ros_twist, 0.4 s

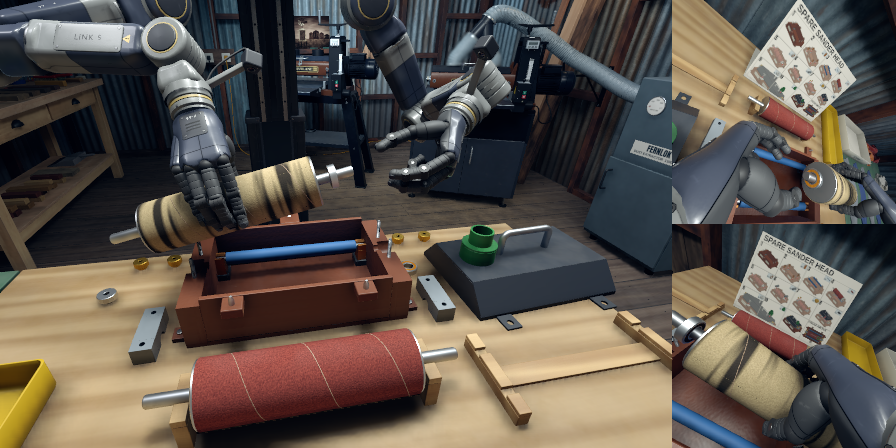R 451 -71 174, 0 25 -97, 100 3 1, 69, tips 15 6 125, 20 94 128, 4 87 126, -12 88 121, -27 88 109. L 450 158 226, 0 -98 -21, -87 -10 49, 46, tips 15 -16 124, 24 -77 126, 6 -77 126, -10 -40 66, -22 -39 59. Base. Camera 931 -13 397, -86 16 -48, 18 98 0

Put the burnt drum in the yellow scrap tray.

right_twist: {linear: {x: 0.001, y: 0.001, z: 0.000}, angular: {x: 0.00, y: 0.00, z: 0.00}}
right_gripper: {position: 0.055}
right_thumb: {thumb_x: 0.000, thumb_y: 0.000, thumb_z: 0.000}
right_index: {index_x: 0.000, index_y: 0.000, index_z: 0.000}
right_middle: {middle_x: 0.000, middle_y: 0.000, middle_z: 0.000}
right_ring: {ring_x: -0.001, ring_y: 0.016, ring_z: 0.000}
right_little: {little_x: 0.000, little_y: 0.000, little_z: 0.000}
left_twist: {linear: {x: 0.002, y: -0.071, z: -0.018}, angular: {x: 0.00, y: 0.00, z: 0.00}}
left_gripper: {position: 0.046}
left_thumb: {thumb_x: 0.000, thumb_y: 0.000, thumb_z: 0.000}
left_index: {index_x: 0.000, index_y: 0.000, index_z: 0.000}
left_middle: {middle_x: 0.000, middle_y: 0.000, middle_z: 0.000}
left_ring: {ring_x: 0.000, ring_y: 0.000, ring_z: 0.000}
left_little: {little_x: 0.000, little_y: 0.000, little_z: 0.000}
cmd_vel: {linear: {x: 0.000, y: 0.000}, angular: {z: 0.000}}
